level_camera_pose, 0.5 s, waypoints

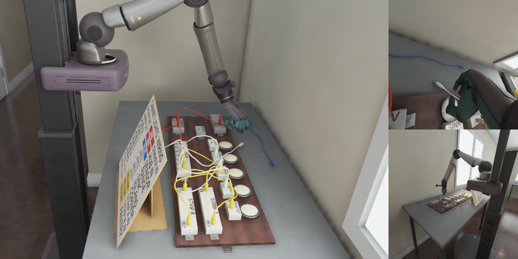R 204 640 1236, -11 99 -6, 87 6 -49, 8, tips 18 30 106, 18 64 108, 6 44 74, -10 40 66, -21 39 60. Base. Camera 1510, 3 46 89, 100 -6 0
R551660559489599494587506451008t500500500i500500500m500500500r500500500l500500500 B500500500

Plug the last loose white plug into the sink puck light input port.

R557669562492599511583512446009
